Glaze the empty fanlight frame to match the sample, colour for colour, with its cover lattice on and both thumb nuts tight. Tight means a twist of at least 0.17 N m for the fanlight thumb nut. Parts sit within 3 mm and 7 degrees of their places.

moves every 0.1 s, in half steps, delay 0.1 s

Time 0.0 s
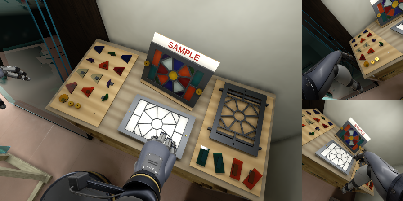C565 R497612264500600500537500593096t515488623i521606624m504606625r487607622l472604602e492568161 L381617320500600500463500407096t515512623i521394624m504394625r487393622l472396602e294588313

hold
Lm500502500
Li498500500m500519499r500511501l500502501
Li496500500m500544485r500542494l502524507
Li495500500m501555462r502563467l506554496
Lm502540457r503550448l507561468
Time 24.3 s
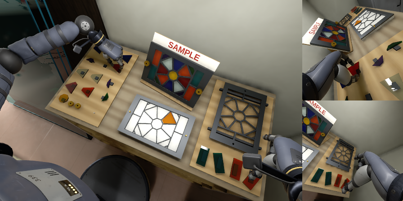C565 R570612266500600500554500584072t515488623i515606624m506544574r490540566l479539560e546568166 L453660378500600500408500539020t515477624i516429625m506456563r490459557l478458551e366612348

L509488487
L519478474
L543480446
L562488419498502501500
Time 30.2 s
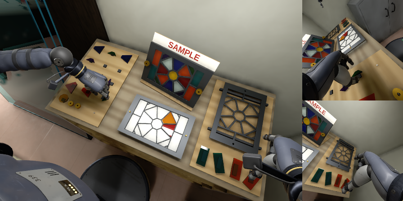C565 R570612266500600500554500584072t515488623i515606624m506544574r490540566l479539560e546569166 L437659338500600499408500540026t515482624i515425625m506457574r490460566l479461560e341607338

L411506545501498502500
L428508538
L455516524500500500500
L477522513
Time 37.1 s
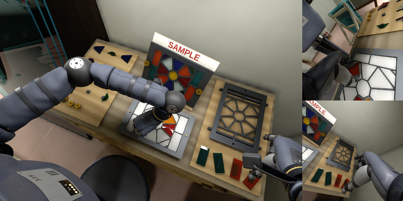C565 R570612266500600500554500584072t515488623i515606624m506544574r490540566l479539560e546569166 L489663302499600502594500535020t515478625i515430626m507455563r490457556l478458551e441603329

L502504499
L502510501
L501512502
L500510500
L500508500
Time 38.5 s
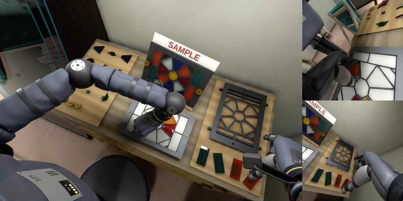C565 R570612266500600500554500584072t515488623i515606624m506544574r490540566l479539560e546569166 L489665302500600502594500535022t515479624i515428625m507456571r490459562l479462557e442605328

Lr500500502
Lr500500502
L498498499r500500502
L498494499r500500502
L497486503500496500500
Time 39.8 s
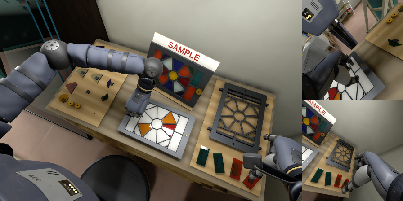C565 R570612266500600500554500584072t515488623i515606624m506544574r490540566l479539560e546569166 L479660321499600501553499585025t515481624i515426625m507457574r490459566l479461559e422600343

L467498593499426498500
L468500597500426500500
L471500602500426500500
L473500606500426500500
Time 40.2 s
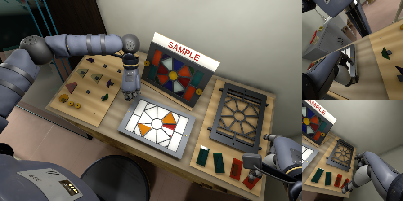C565 R570612266500600500554500584072t515488623i515606624m506544574r490540566l479539560e546569166 L471659341499600501500499600025t515481624i515426625m507457574r490459566l479461559e402601350

L474500612499426498500
L477500615501426498500e452498506
L478500619502428499500e463492502
L481502620500430500500
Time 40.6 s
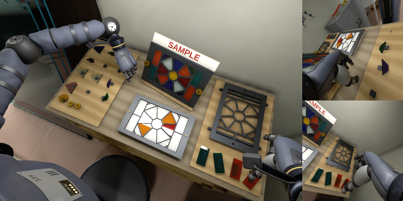C565 R570612266500600500554500584072t515488623i515606624m506544574r490540566l479539560e546569166 L466659366500600500447500585025t515481624i515426625m507457574r490459566l479461559e389602351

L484504617500434500500
L489504605502442499500
L492506588502452499500
L496512564502466499500
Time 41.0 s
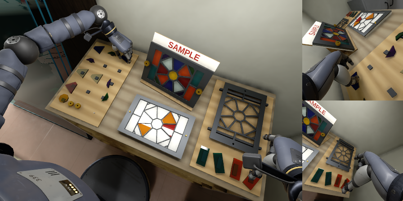C565 R570612266500600500554500584072t515488623i515606624m506544574r490540566l479539560e546569166 L462660390500600499414500551025t515481624i515426625m507457574r490459566l479461559e388602351

L498518536502480499500
L501518516502492499500
L501510504
hold
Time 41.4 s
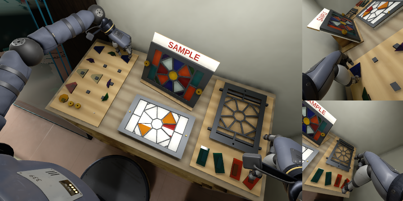C565 R570612266500600500554500584072t515488623i515606624m506544574r490540566l479539560e546569166 L462664397500600499408501539025t515481624i515426625m507457574r490459566l479461559e390604351

hold
hold
L500506500t500506500i500494500
L500512500
L499514498501498502500
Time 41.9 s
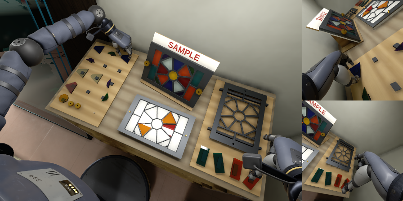C565 R570612266500600500554500584072t515488623i515606624m506544574r490540566l479539560e546569166 L462664397500600500408500539026t515482624i515424625m507457574r490459566l479461559e391605351

L500512500
L498508501500500500500
L500502500
hold
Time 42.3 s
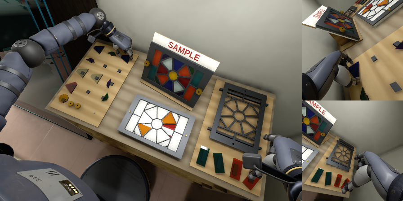C565 R570612266500600500554500584072t515488623i515606624m506544574r490540566l479539560e546569166 L462667397500600500408500539033t515487624i515420625m507457574r490459566l479461559e391606351

hold
Lt500494500i500505500
hold
Lt500494500i500505500
Lt500496500i500505500
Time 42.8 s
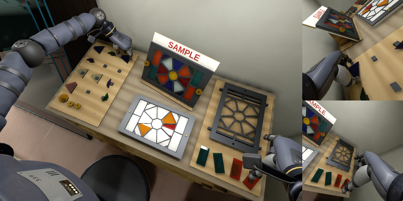C565 R570612266500600500554500584072t515488623i515606624m506544574r490540566l479539560e546569166 L462667397500600500408500539027t515483624i515423625m507457574r490459566l479461559e391606351

Lt500501500i500505500
Lt500497499
Lt501491498i501509498m500500498r500500498l500500498
Lt501488498i501510498m500500497r500500497
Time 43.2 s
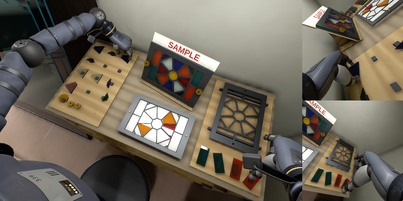C565 R570612266500600500554500584072t515488623i515606624m506544574r490540566l479539560e546569166 L462666397500600500408500539024t515481624i515427626m507457574r490459566l479461559e391606351

Lt501490499i501509498m500500497l501500497
L498500501t501489498i501510498m500500497r500500497
L500498500t500488498i501511498m500500497r500500497l501499497
L500498500m500500497
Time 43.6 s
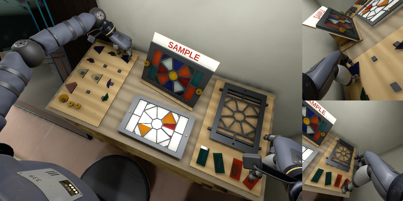C565 R570612266500600500554500584072t515488623i515606624m506544574r490540566l479539560e546569166 L462666397500600500408500539019t515477624i515429625m507456570r490460562l479461556e391606351

L500496500m500500497r500500497l500500498
L500494500m500500497l500500498
L500492500m500500497r500499497l500500498e498488501
L500486500
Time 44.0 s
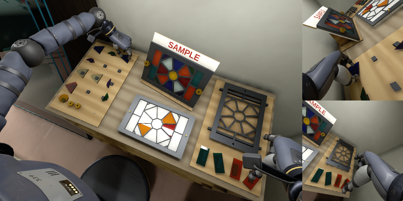C565 R570612266500600500554500584072t515488623i515606624m506544574r490540566l479539560e546569166 L461666397500600500408500539019t515477624i515429625m507456566r490460559l479460554e391606351

L500480500m500499498l500499499
L499476498m500499498r499499499l500499499
L499476498
hold
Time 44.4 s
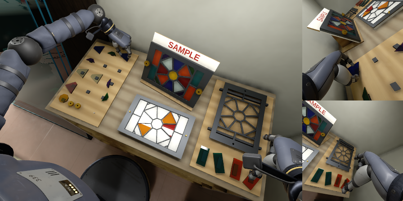C565 R570612266500600500554500584072t515488623i515606624m506544574r490540566l479539560e546569166 L461662397500600500408500539020t515477624i515429625m507456564r490458557l479459552e390603351

Lr500499499l500499499
hold
hold
L502488485500496500500
L504478465500490500500
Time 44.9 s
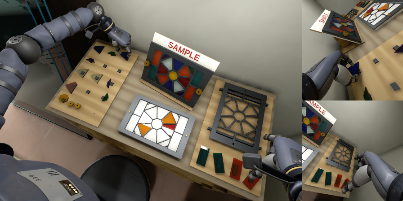C565 R570612266500600500554500584072t515488623i515606624m506544574r490540566l479539560e546569166 L461660397500600500408500539020t515477624i515429625m507455563r490457556l478458551e389602351

L505480440500480500500
L509490418500474500500
L515494400500468500500e425472493
L519496386500462500500e440464493
